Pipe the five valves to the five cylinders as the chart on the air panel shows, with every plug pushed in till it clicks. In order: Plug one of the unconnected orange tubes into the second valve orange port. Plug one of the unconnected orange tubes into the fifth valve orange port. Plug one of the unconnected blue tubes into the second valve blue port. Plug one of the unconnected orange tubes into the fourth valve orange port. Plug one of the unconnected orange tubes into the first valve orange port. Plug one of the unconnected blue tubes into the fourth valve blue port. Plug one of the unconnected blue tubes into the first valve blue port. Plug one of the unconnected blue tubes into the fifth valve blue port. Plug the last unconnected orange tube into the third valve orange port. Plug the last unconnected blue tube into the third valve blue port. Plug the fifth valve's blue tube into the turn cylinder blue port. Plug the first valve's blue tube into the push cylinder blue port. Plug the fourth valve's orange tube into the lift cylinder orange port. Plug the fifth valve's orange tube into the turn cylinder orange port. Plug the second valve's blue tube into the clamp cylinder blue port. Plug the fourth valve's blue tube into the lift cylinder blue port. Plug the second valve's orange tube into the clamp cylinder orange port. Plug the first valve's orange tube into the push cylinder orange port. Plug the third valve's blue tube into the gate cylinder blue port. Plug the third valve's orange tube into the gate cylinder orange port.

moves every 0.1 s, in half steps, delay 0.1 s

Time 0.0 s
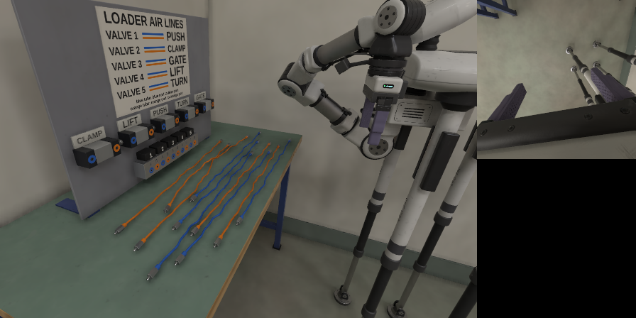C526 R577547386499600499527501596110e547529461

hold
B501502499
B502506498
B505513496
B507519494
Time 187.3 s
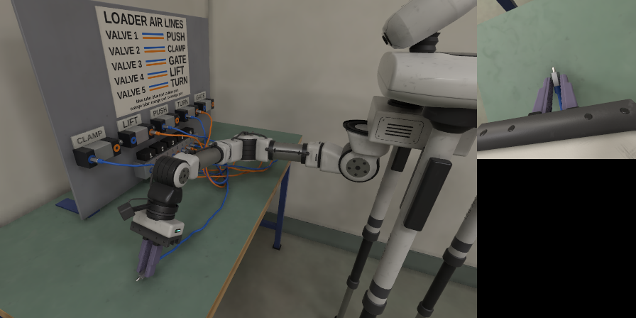C526 R450613348475586457414500551015e508582450

R486410532502536499500e502436506
R485404537502538499500e504428505
R484404538500540500500e509428505
R485410541500540500500e510438502
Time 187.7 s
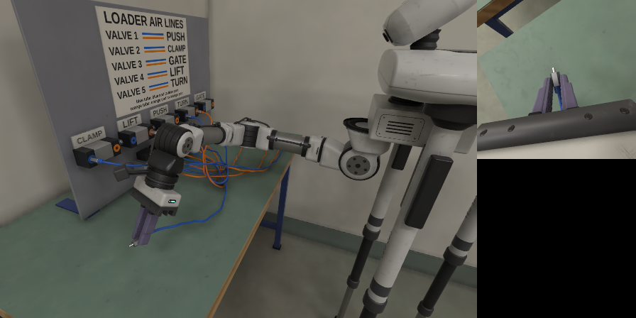C526 R448594355465587465430500571015e510568451

R484408544501540502500e512438502
R485410550501538502500e514438503
R483414557500538500500e517440504
R481424567502540499500
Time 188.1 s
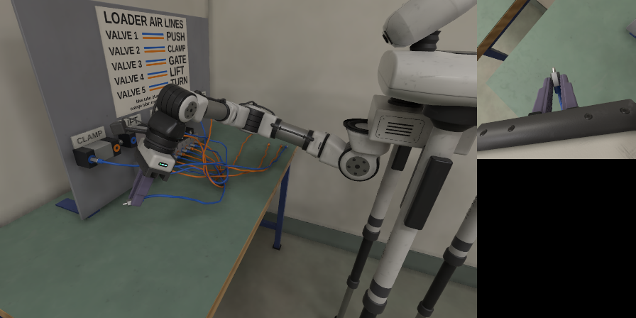C526 R445575365456586476453500588015e513555452

R480432574502540499500
R479444583500540500500
R480456594500540500500
R480472600501538502500e527472532
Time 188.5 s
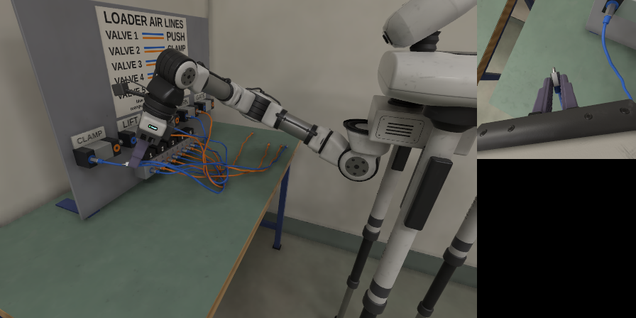C526 R441561381451587490480501598015e517547455

R479484603501538502500
R479494603502540499500
R479504603502540499500
R481510602500540500500
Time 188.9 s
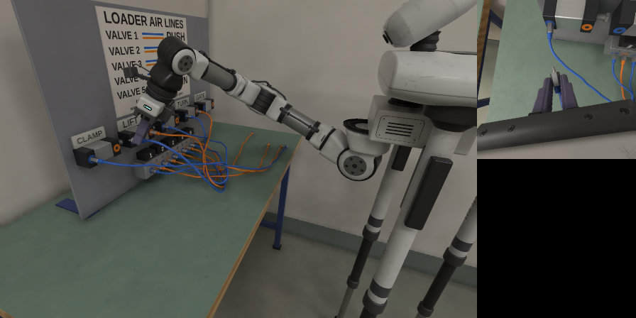C526 R437558403450587504509500600015e521545462

R481516602500538500500e518500527
R479528592500532500500e515504524
R475540578502526499500
R473548559500516500500
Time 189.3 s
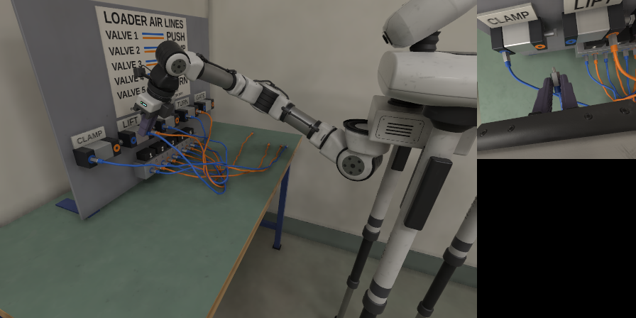C526 R433563423453587517534500594015e524547467

R475548539
R479540522
R485528511
R491516504
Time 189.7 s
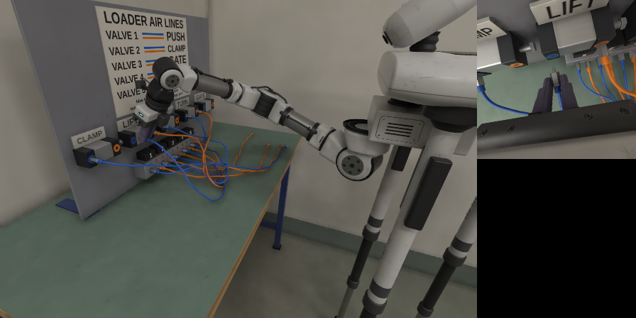C526 R428572431454587519538500592015e524552469

hold
hold
hold
R494498502
R489498505
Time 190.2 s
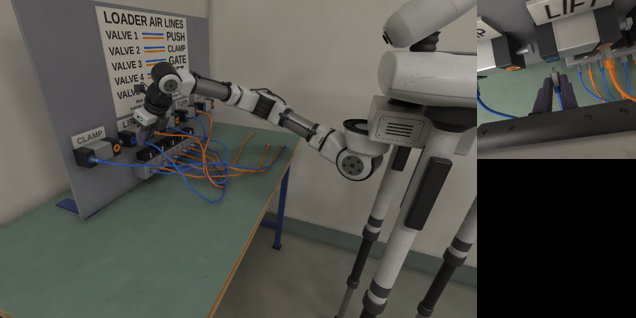C526 R427573431454587519538500592015e523552469

R487498506
R487500506
R486500504
R486502504e497494493
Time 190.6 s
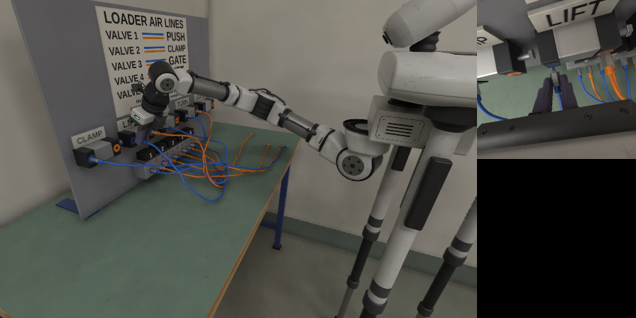C526 R424573432454587519538500592015e522553467

R487500506
R487502506
R483502507
R482502508
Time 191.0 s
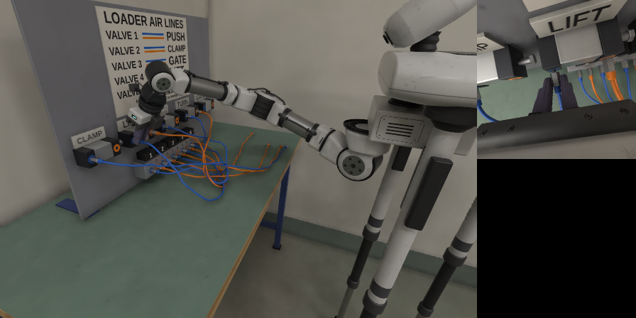C526 R423573433455587519538500592015e521552466

hold
R489502505502500504500
hold
hold
R496502502
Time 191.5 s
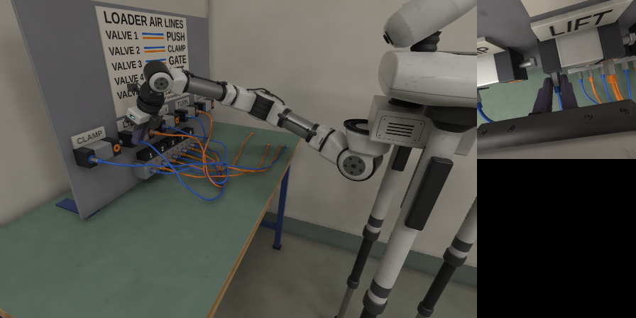C526 R422573433455587519538500592015e521552466

R502500499
R504500498
hold
hold
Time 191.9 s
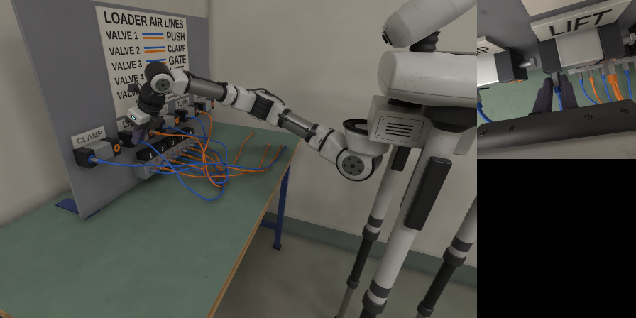C526 R422573433453586519538500592015e522552467

R504498498499500498514
R504498498499500498508
hold
hold
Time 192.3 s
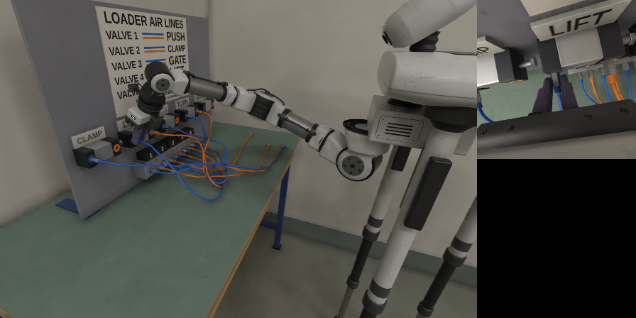C526 R422573433454587519538500592019e522552466

hold
hold
R503494501
R508478503
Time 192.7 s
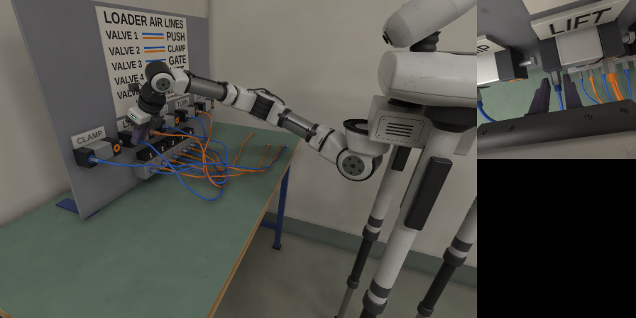C526 R422573433454587519538500592023e522552466

R520462511
R536454524
R557456541500504500500e542476543
R573464558500508500500e557478556
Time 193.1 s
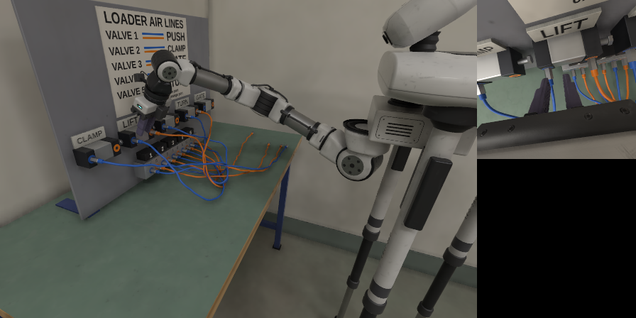C526 R430564438454587519539500592023e527548471

R579478572500514500500e564486562
R578488580500520500500e565494559
R574494586499524498500e565498555
R569496590499524498500e563500549
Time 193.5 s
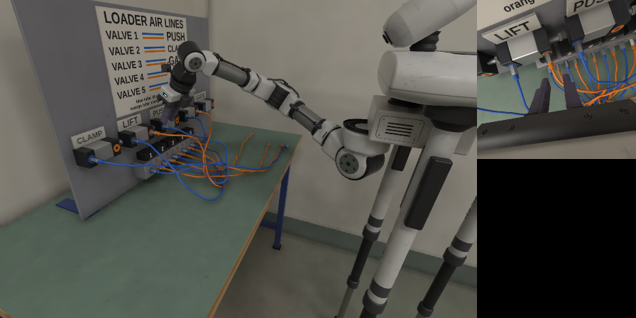C526 R446561454456586525551500586023e541546484

R563498595499524498500e563502545
R561498596500524500500e563502540
R559500596500524500500e562504537
R557498597499524498500e559504531
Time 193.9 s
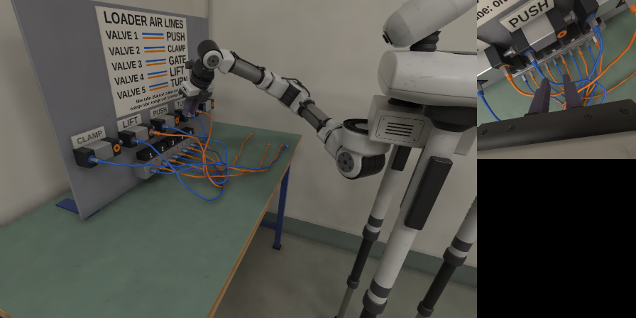C526 R460560474461586532565501576023e555547493

R555498598499524498500e558504527
R554500601502524499500e557508526
R554500601502524499500e555506522
R552500600500524500500e554504518
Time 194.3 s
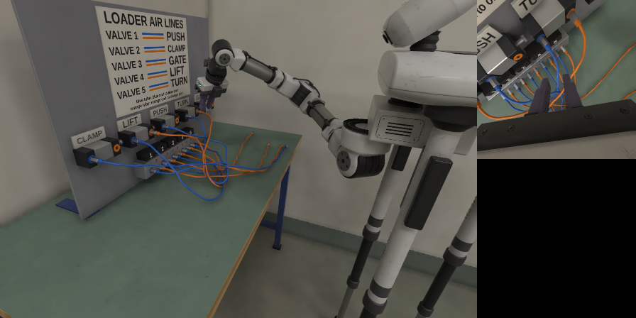C526 R472560495468587538577500564023e567548498

R552498600500524500500e550502515
R552500600500524500500e545504513
R552500600500524500500e542504510
R550500600502524499500e538504507
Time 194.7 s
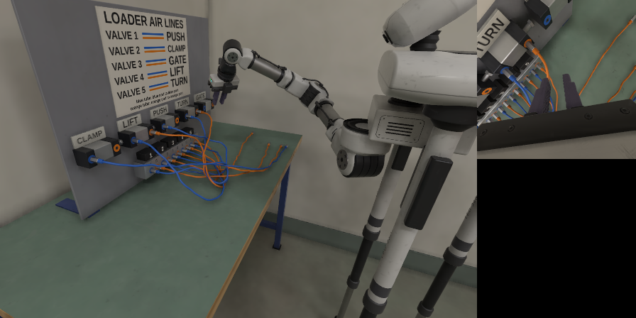C526 R483560515475587543587501549023e577549501

R550502600502524499500e533502505
R550504600500524500500e533504505
R550508600500524500500e528506505
R550510600502524499500e521506504
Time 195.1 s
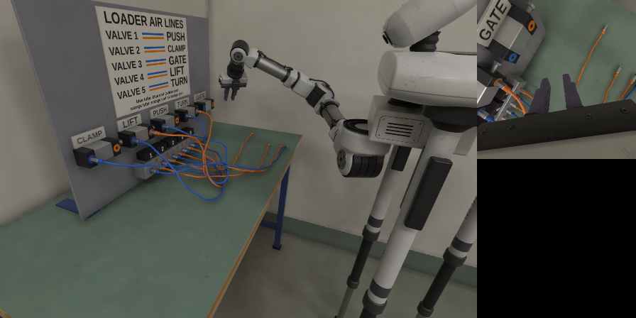C526 R493561537483587547594501533023e584550503

R551516598502524499500e519508505
R550522596500522500500e513508505
R550528596500522500500e511514506
R549534594502524499500e507516506
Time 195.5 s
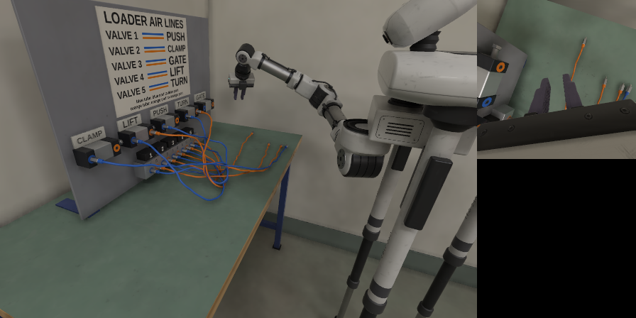C526 R504565557491587549599500517023e587552504

R546542591502524499500e502518506
R544552586502524499500e500520504
R540562578500524500500
R538570573502524499500
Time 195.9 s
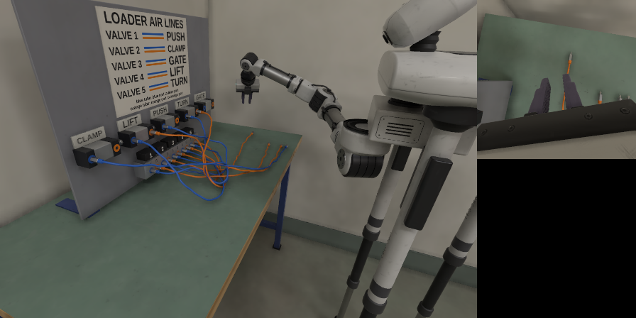C526 R514576576500587549600500499023e587557505

R534580564502522499500
R530588555503522501500
R526592541500524500500e493538505
R519588529500524500500
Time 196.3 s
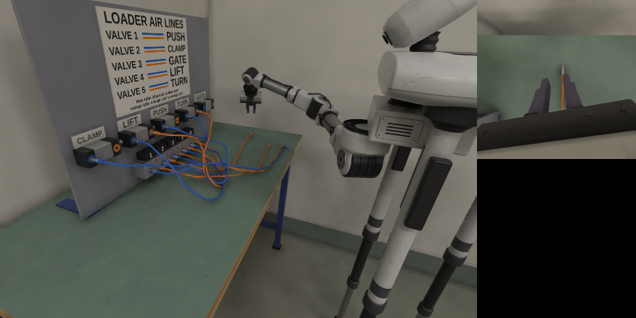C526 R521594588509587549598500482023e585565506

R512572517502522499500
R507556510502518499500
R504534505500512500500
R503516501
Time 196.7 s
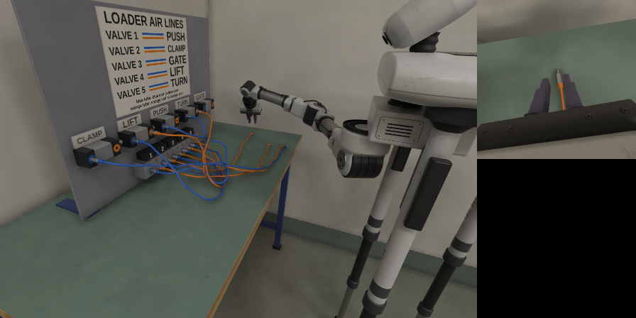C526 R523606590516587547595500469023e582571507

hold
hold
hold
R501514502
R501530502
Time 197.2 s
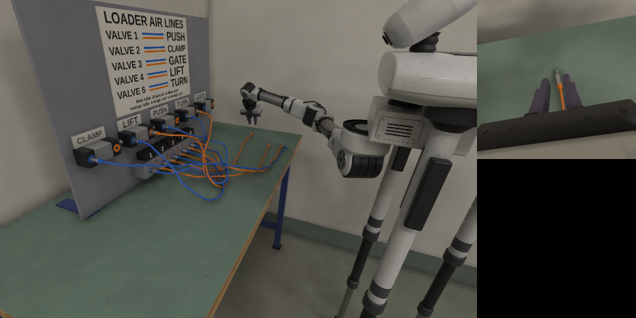C526 R523607590516587547595500469023e582572507

R499544503500502500500
R498548501
R500546500e503520503
R500540500500502500500e504516500
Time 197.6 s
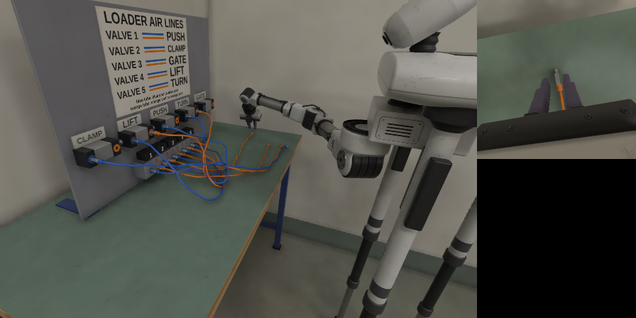C526 R523616591516587547595500468023e583577507

R500530500e502512499
R500526500500502500500e500510500
Re502502499
hold
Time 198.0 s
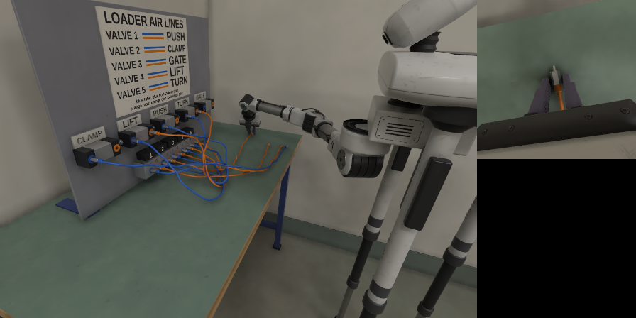C526 R523622591517587547594500467023e583579507

hold
hold
R501506502500500500478
hold
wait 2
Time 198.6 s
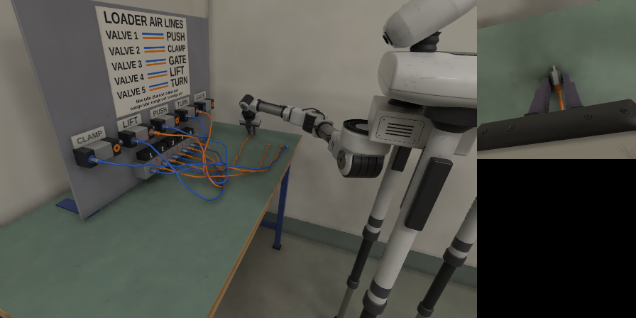C526 R523622591516586548594501467022e583579507

hold
hold
R501496497
R498478490
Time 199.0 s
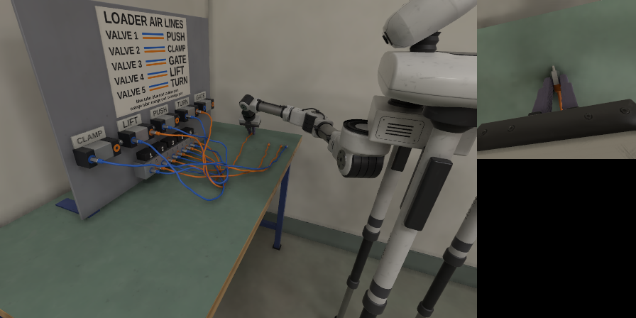C526 R523621591516587547594500467015e583579507

R489454481500498500500
R483436470500492500500
R476426460500486500500
R470418452498480501500e511456500
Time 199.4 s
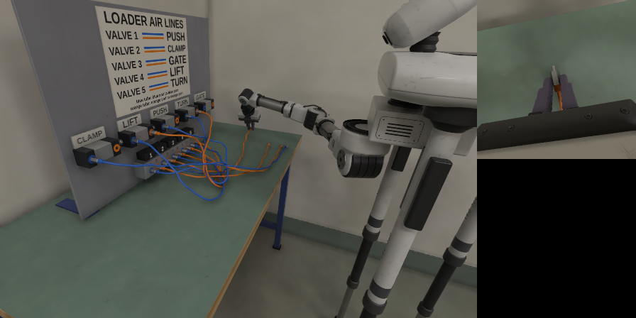C526 R519609585514586549596500472015e585574507

R465416445497478499500
R463418440499478498500
R461422436500478500500
R461424434498478501500
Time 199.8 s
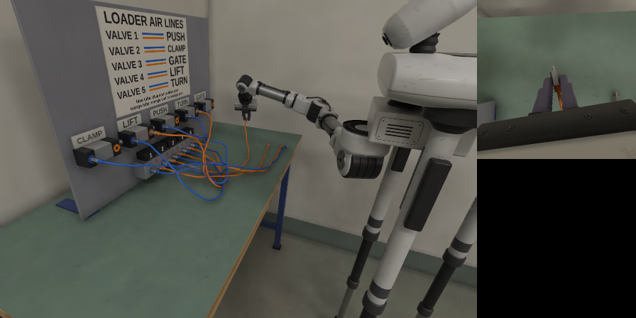C526 R511592572506586550599500488015e586565506

R460426432498478501500e499464494
R456428430500478500500e492460492
R457434427500478500500e488464492
R456442423498476501500e483468492
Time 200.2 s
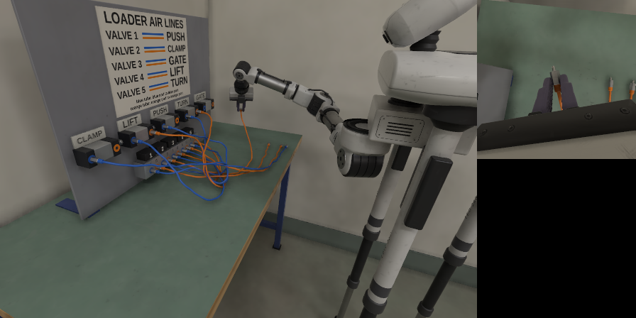C526 R503577557498586550600500504015e585558505

R454446418498476501500
R454452413500478500500
R453458411500478500500
R451464408500478500500e469478489
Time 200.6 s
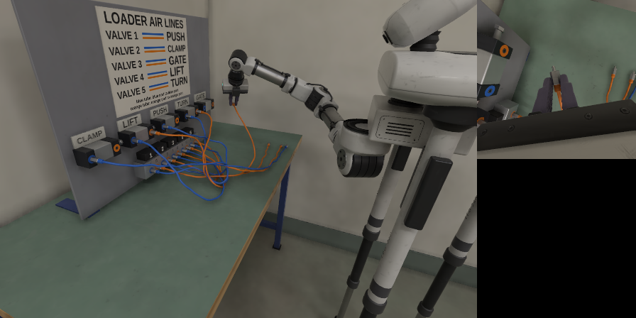C526 R493567539489586549598500521015e581553503

R451470408499478498500e473478488
R451474406500478500500e467482488
R452478403498478501500e467488488
R451484401498478501500e461490486
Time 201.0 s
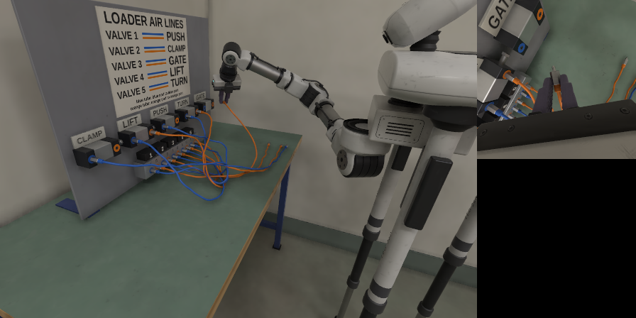C526 R482561519481586547593500537015e574549501

R452488403500478500500e459490485
R453490401500476500500e456490484
R453492401500476500500e455490482
R453494401498478501500e452492479
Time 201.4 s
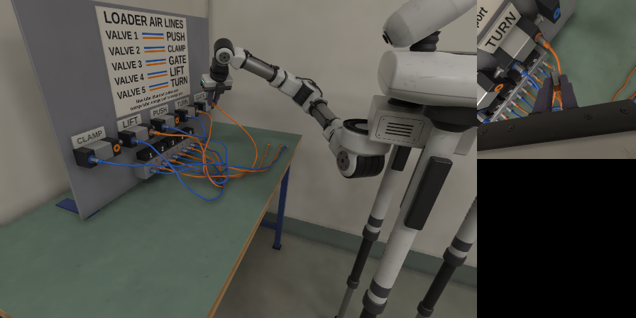C526 R472559498474586543585500552015e565547497

R453498401498478501500e449496478
R453500401500478500500e448494475
R453500401500476500500e446494471
R453500401500476500500e444494467
